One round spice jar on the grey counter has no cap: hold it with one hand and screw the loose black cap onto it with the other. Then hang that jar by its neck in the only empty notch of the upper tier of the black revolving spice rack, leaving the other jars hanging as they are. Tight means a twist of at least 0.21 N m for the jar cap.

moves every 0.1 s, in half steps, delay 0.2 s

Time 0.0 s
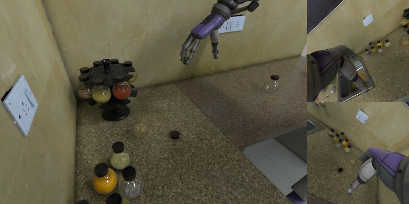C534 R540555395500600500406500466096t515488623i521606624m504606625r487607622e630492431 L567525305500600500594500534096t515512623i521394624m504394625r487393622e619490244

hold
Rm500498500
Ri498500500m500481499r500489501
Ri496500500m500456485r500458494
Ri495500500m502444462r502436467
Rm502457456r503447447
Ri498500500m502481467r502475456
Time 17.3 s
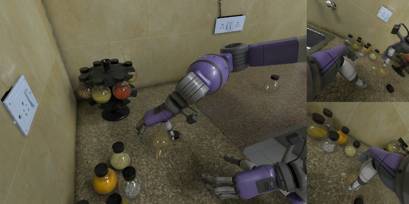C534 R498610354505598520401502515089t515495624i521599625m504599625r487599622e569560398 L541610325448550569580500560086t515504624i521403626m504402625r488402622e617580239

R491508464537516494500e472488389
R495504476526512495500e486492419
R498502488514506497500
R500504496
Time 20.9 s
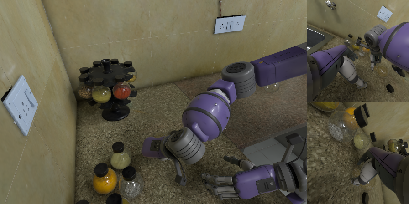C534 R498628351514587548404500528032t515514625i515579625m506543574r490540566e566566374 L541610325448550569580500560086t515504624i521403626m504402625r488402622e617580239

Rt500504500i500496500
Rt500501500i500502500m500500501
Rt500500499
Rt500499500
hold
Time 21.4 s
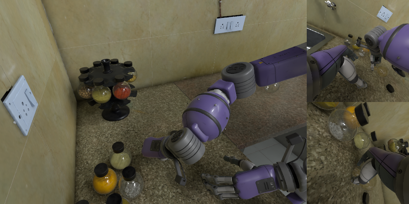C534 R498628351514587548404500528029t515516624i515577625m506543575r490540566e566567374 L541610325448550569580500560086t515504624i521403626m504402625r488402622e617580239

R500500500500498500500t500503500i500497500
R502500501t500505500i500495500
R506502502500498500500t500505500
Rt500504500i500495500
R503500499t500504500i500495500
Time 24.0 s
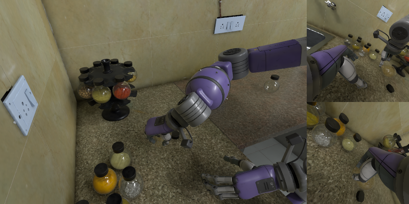C534 R500614356507597524404500528012t515527624i516565625m506544564r490541557e568561395 L541610325448550569580500560086t515504624i521403626m504402625r488402622e617580239

R507470525466500510500
R506472522468500510500
R505474519471500508500
R504486512481500503500
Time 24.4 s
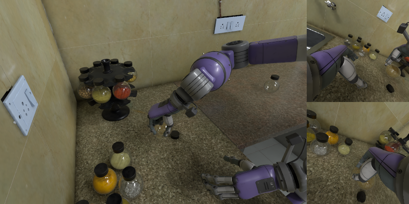C534 R502606361498600495404500528013t515527624i515565625m506545563r489542556e577558414 L541610325448550569580500560086t515504624i521403626m504402625r488402622e617580239

hold
hold
hold
hold
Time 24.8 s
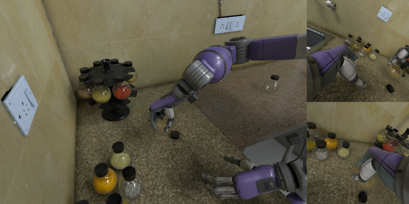C534 R502605362497599486404501528013t515527624i515565625m506545563r489542556e580557417 L541610325448550569580500560086t515504624i521403626m504402625r488402622e617580239

hold
hold
R505500498494502504500t501514496i502486496r500501500
R510500496485502505500t501515496i502485496
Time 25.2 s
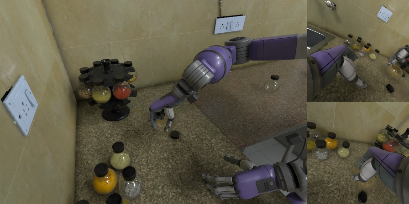C534 R502605362497599486404501528013t515527624i515565625m506545563r489542556e580557417 L541610325448550569580500560086t515504624i521403626m504402625r488402622e617580239

R518500494475502507500t501516496
R521502491470502509500i502484495
R525502491466502510500
R526502489463502511500
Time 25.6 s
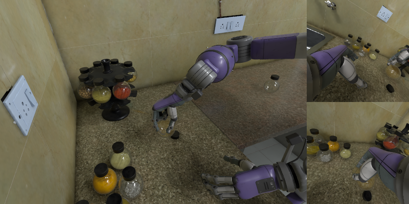C534 R505605360492596474404500529012t515528624i515565626m506544562r489543556e583557421 L541610325448550569580500560086t515504624i521403626m504402625r488402622e617580239

R528504490463504511500
R526504489463504511500
R527504487463502511500
R527504487463502511500
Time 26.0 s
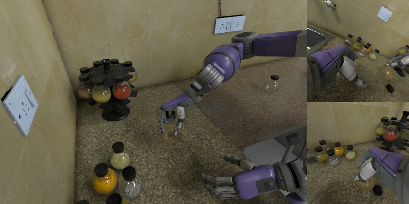C534 R511605357483583446405501532012t515528624i515565625m506544562r489543556e593555430 L541610325448550569580500560086t515504624i521403626m504402625r488402622e617580239

R526506489461504510500
R527506487461504510500
R527506487463502511500
R528508484463502511500
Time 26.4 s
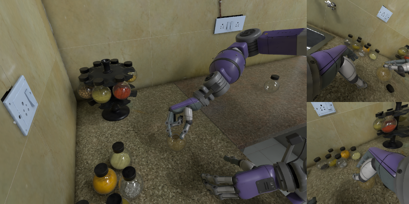C534 R516605353476563426406503533012t515528624i515565625m506544562r489543556e599555434 L541610325448550569580500560086t515504624i521403626m504402625r488402622e617580239

R529512482466502510500
R530516480468502509500
R526518485475504507500e546572493
R520518489482504506500e546572489
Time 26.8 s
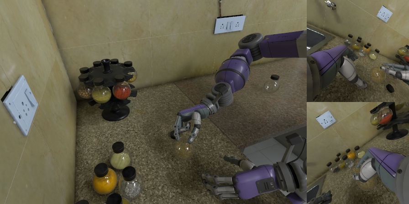C534 R522606349471541413406504533012t515527624i515565625m506544562r489543556e606563435 L541610325448550569580500560086t515504624i521403626m504402625r488402622e617580239

R511512494e530544491
R503504497497500501500
hold
hold
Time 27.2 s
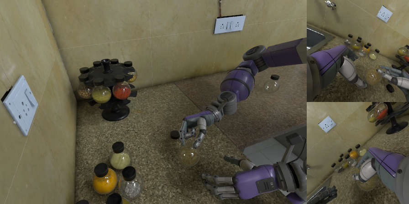C534 R525608347469533411406505535012t515527624i515565625m506544562r489543556e612573433 L541610325448550569580500560086t515504624i521403626m504402625r488402622e617579239

hold
hold
hold
R500506500491500505500 L491508511e500516515
R500512500485500509500e548574472 L480516527e502530533
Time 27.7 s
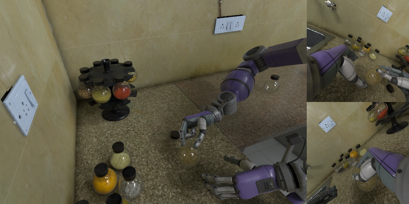C534 R525609347469533411406505534012t515527624i515565625m506544562r489543556e612573433 L541610325448550569580500560086t515504624i521403626m504402625r488402622e617580239

R501516503488500508500 L472526542e493530549
R501508503494500504500 L464530550e484518560
R500508500 L459536552e485520567
R500506500 L461534553e495528571
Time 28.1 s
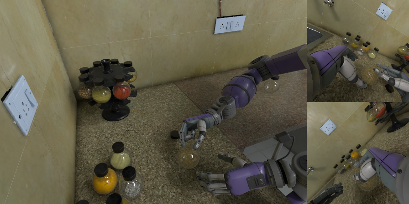C534 R525610347468525409406503534012t515527624i515565625m506544562r489543556e619583429 L537613330448550569580500560086t515504624i521403626m504402625r488402622e616584246

L468530545
L474524537
L479518526
L485514522
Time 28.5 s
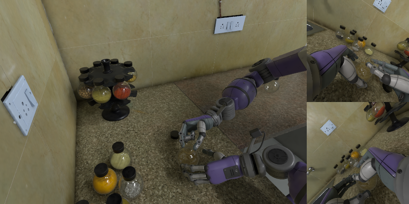C534 R525611348468524408406503534012t515527624i515565625m506544562r489543556e620585428 L529620341448550569580500560086t515504624i521403626m504402625r488402622e614589260

L491508511
hold
L500500500
hold
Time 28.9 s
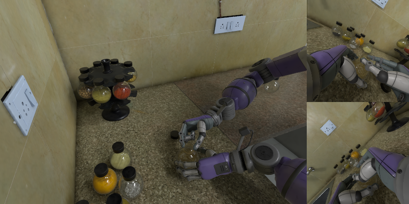C534 R525611348468524408406503534012t515527624i515564625m506544562r489543556e620585428 L525623345448550569580500560086t515504624i521403626m504402625r488402622e613589267

R500502500
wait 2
R500502500500498500500t500508498i501492498e504506495 Lt500494500i500504500m500505500r500505500
Rt499500500i500499500 L500500500500498500500
Rt500499500i500501500 Li500504500m500505500r500505500
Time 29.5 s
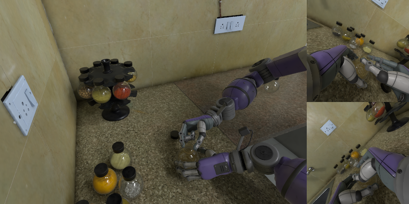C534 R525611348468524408406503534012t515527624i515564625m506544562r489543556e620585428 L525623345448550569580500560086t515504624i521403626m504402625r488402622e613590267

Rt500499500i500502500 Lt500495500i500504500m500505500r500505500
R498500499t500498500i500502500 Lt500495500i500504500m500505500r500505500
R498496499t500497500i500503500 Lt500495500i500504500m500505500r500505500
R499480502t500492500i500509500m500499504r500498504 Lt500495500i500504500m500505500r500505500
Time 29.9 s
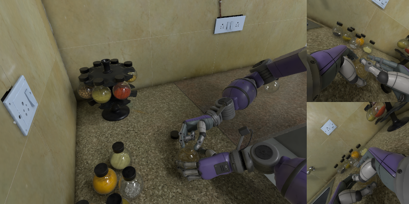C534 R525611347469524408406503533015t515525624i515567626m506544562r489543556e621586428 L525623345447550568579500561073t515497624i521408626m504409625r488409622e613590268

R498464506504498502500t500488500i500515500m500498507r501497506e491472518 Lt499500500i500504500m499500500r500505500
R495460513519482506500t500489500m500498508r501497507e466432536 Li500504500r500505500
R492464519537464509500m500500506r500499506e440388547 Lt500494500i500501500m500501500r500502500
R490474520537462509500m500501505r500500504e440386536 Lt501484500i500505500m501505500
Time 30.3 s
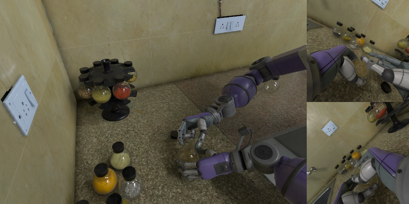C534 R525607348469525408406502533026t515519625i515575626m506543566r490541559e620583430 L525623345447550568579500561068t515495624i521412626m504411625r488414622e613590268

R491488516529470508500 L498500499t502475498i500510500m501507499
R495494511526476506500r500500501 Lt502475498i500513500m500508499r500501500
R495496511526476506500m500500501r500500501 Li499514499m500509499r500503500
R495496513526476506500e472450499 Lt501477497i499515499m500510499r500504500
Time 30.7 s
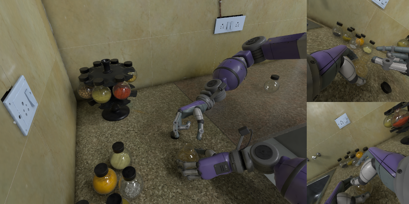C534 R524603352490548413401490505036t515512624i515582626m506543573r490540565e606558437 L525623345447550568579500561065t516491624i521412625m504411625r488416622e613590268

R494496515527474507500 Lr500505500
R496498516531470508500
R493492517533468509500
R495496513534466507500
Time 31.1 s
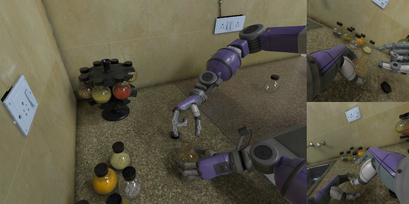C534 R523603355503564423402485484037t515511624i515582626m506543574r490540566e601549436 L525623345447550568579500561063t516491625i521413625m504412625r487418622e613590268

R492496514545456512500
R492496520556444516500
R489498528556434521500
R492504531547428522500
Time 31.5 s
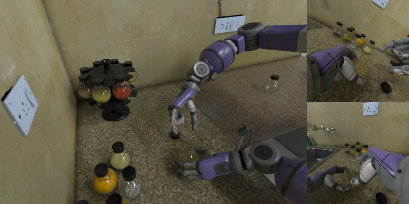C534 R522602359516584449413487452037t515511624i515582626m506543574r490540566e595549433 L525623345447550568579500561063t516491624i521414625m504413625r487418622e613590268

R493512534532420522500
R493520538521414524500
R495526539511412522500
R497528540505412519500 Lt499477497r501504499
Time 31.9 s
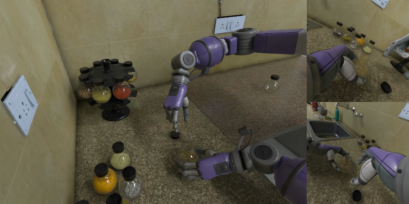C534 R520604367518597484448495415037t515511624i515582626m506543574r490540566e588552427 L525623345447550568579500561063t516491624i521414625m504413625r487418622e613590268

R496526537503418519500
R494524534503426519500
R498518527503442514500
R499512519503458510500
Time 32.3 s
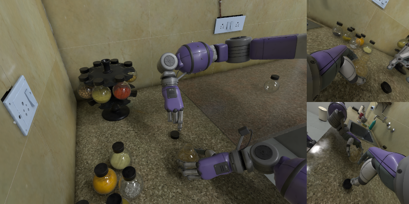C534 R518610377506600498516497401037t515511624i515582626m506543574r490540566e578557415 L525623345447550568579500561063t516491624i521414625m504413625r488418621e613590268

R498508510502478505500
hold
hold
hold
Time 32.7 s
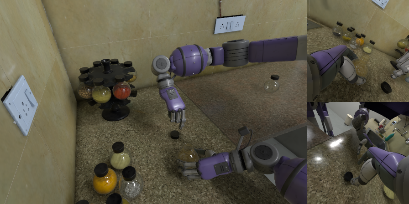C534 R518613380500600499541499409036t515511624i515582626m506543574r490540566e575557411 L525623345447550568579500561063t516491624i521414625m504413625r488418621e613590268

hold
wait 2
R500516500t500503500i500496500
R500534500t500506500i500494500r500500499
R501550498t500502500i500499500r500500501
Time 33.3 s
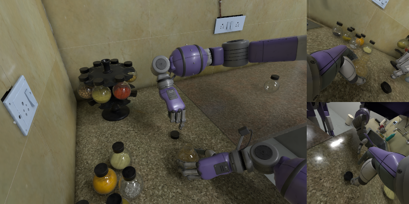C534 R518613380500600499541500409036t515512624i515582626m506543574r490540566e575557411 L525623345447550568579500561063t516491624i521414625m504413625r488418621e613590268

R501558498t500505500i500495500r500500499
R500552500t500499500i500501500r500500501
R500540500
R500532500
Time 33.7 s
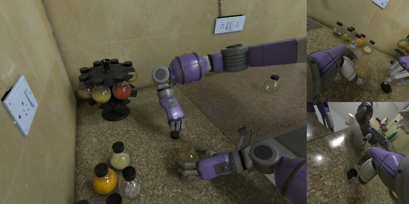C534 R518625380500600499541499409029t515517625i515577626m506543574r490540566e574562407 L525623345447550568579500561063t516491624i521414625m504413625r488418621e613590268

R500524500502500501500
R500514500
hold
hold
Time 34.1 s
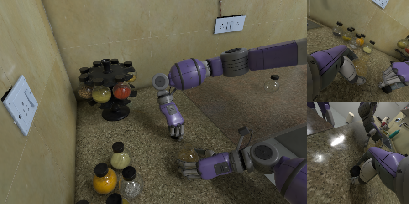C534 R518630380500600500541500409032t515515625i515579626m506543574r490540567e574564405 L525623345447550568579500561063t516491624i521414625m504413625r488418621e613590268

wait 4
Rt500505500i500495500
hold
Rt500505500i500494500
Rt500504500i500494500
Rt500504500i500494500
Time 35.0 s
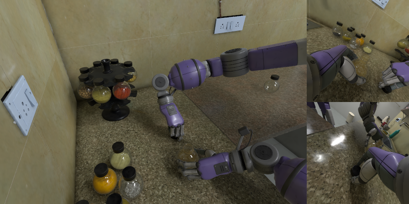C534 R518630380500600500541500409027t515518625i515576626m506543574r490540567e574564405 L525623345447550568579500561063t516491624i521414625m504413625r488418621e613590268

Rt500504500i500494500
Rt500504499i500495499r500500499
Rt500511498i501488497m500500498r500500497
Rt501519495i503481494m500500497 Lt498477497i501513500r500503500
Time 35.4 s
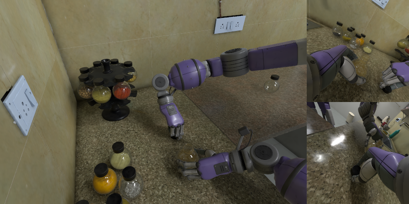C534 R518630380500600500541500409022t515520625i515571626m506543574r490540567e574564405 L525623345447550568579500561063t516491624i521414625m504413625r488418621e613590268

Rt501521495i503480494m500500497r500500497
R501488498500494500500t502522494i503480494m500500497r500500497
R502470496500482500500m500500497r500500497
R500444494500466500500m500500497r500500497
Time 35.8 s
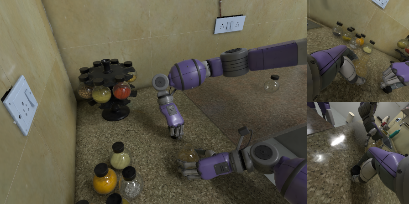C534 R518630380500600500541500409020t515522624i515569625m506543571r490540564e574564405 L525623345447550568579500561063t515491624i522414626m504413625r488418621e613590268

R502422490500454500500t501520495m500500497r500500497
R504414480501444498500 Lt501476497i499512499m500508499
R507422468501438498500m500500497r500501497
R508438454501436498500 L500500500
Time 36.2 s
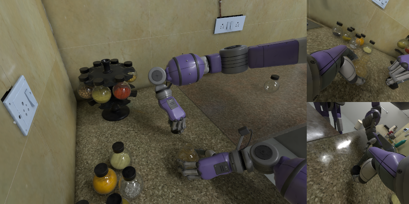C534 R518616378499600500565500424020t515522624i515569625m507543567r490540559e569557400 L525623345447550568579500561063t514491624i522414626m504413625r488418621e613590268

R511454442500434500500e476466453
R514466434500436500500m500501498r500501499e477464456
R514472430501436498500e480462449
R514484428501440498500e482466445 Lt502476497
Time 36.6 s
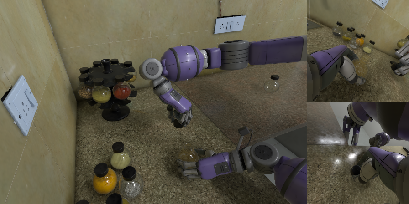C534 R520604367499600500593501464020t515522624i515569625m507543565r490541557e564549391 L525623345447550568579500561063t514491624i521414625m504413625r488418621e613589268

R514494424500442500500e485474442
R512504434500454500500t502521495m500501499r500501499e489486448
R510510448500466500500e491490458
R507510466498480499500e494492472
